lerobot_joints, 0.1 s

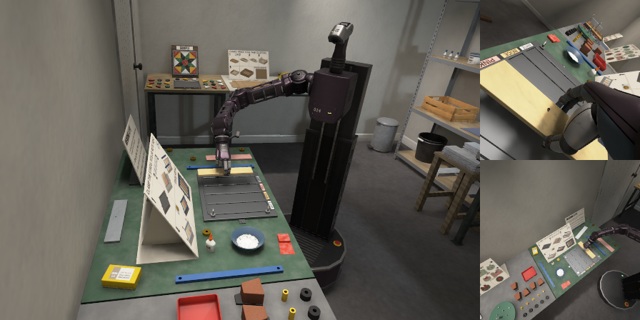R joints 56 54 -66 79 89 -49 -30, 555 -249 80, 0 0 -100, 71 70 0, 44, tips 13 12 105, 20 68 105, 6 69 105, -9 35 47, -18 35 42. Torso joints 695. Base. Camera 1561 434 765, -76 -46 -46, -55 83 7
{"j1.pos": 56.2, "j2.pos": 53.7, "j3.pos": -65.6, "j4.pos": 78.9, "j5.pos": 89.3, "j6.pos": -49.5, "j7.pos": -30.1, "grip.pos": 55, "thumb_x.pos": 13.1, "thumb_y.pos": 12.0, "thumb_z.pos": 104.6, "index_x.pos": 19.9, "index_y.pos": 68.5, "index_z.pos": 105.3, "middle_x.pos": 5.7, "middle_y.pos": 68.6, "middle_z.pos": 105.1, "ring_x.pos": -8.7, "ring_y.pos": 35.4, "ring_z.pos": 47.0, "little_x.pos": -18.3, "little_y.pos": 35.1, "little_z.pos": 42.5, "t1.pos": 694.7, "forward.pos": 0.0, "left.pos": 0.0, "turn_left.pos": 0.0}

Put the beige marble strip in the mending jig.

{"j1.pos": 59.2, "j2.pos": 45.4, "j3.pos": -67.5, "j4.pos": 74.2, "j5.pos": 84.6, "j6.pos": -49.5, "j7.pos": -25.3, "grip.pos": 37, "thumb_x.pos": 16.0, "thumb_y.pos": 45.1, "thumb_z.pos": 94.4, "index_x.pos": 18.3, "index_y.pos": 50.4, "index_z.pos": 102.3, "middle_x.pos": 5.1, "middle_y.pos": 52.2, "middle_z.pos": 101.0, "ring_x.pos": -8.9, "ring_y.pos": 35.6, "ring_z.pos": 46.8, "little_x.pos": -18.0, "little_y.pos": 35.1, "little_z.pos": 42.4, "t1.pos": 694.8, "forward.pos": 0.0, "left.pos": -0.1, "turn_left.pos": 0.0}
